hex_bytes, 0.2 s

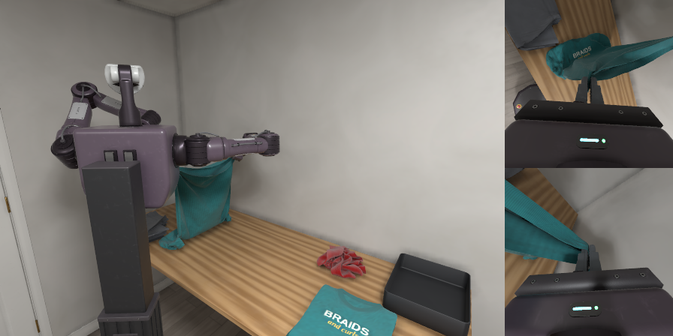R -126 315 1581, -47 46 75, 14 -80 58, 2. L -397 310 1272, 14 84 52, 86 -37 36, 5. Base. Camera 779, 0 24 97, 100 0 0

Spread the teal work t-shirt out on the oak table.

7B27A27E880E7FC802FE379780283B8047F37FDEFF800800800
